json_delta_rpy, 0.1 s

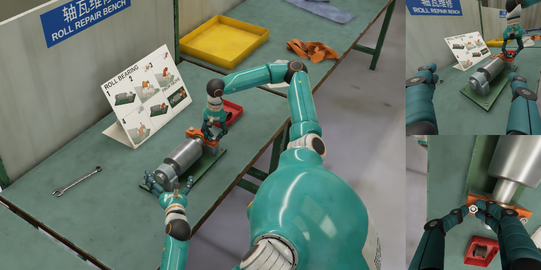R 417 -377 108, 0 -1 -100, 100 8 0, 11, tips 0 -17 146, 12 12 147, -12 11 147. L 458 -25 195, 50 -87 -7, -85 -47 -23, 126, tips 0 75 145, 12 -74 147, -12 -74 147. Base. Camera 20 917 1258, 25 -72 -65, -94 -34 2

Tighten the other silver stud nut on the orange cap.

{"right": {"grip": 0.00, "thumb": {"thumb_x": 0.0, "thumb_y": 3.3, "thumb_z": -1.5}, "index": {"index_x": 0.0, "index_y": -1.8, "index_z": -0.9}, "middle": {"middle_x": 0.0, "middle_y": 1.0, "middle_z": -1.1}}}
